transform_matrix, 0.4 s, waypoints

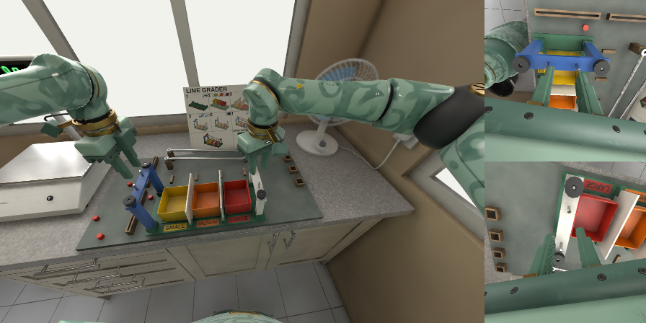R 453 -29 197, 0 0 -100, -57 82 0, 31. L 404 305 228, 0 -1 -100, 100 0 0, 31. Base. Camera 127 4 533, 72 3 -69, 4 -100 0
right matrix: -0.819 -0.573 0.002 0.453 -0.573 0.819 -0.001 -0.029 -0.002 -0.002 -1.000 0.197; gripper: 0.031
left matrix: -0.005 1.000 0.005 0.404 1.000 0.005 -0.005 0.305 -0.005 0.005 -1.000 0.228; gripper: 0.031
base: 0.000 0.000 0.000

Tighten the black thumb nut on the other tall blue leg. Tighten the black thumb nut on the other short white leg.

right matrix: -0.180 -0.984 0.008 0.475 -0.984 0.180 0.001 -0.024 -0.003 -0.008 -1.000 0.195
left matrix: -0.717 0.698 0.003 0.382 0.698 0.717 -0.002 0.301 -0.003 0.000 -1.000 0.228
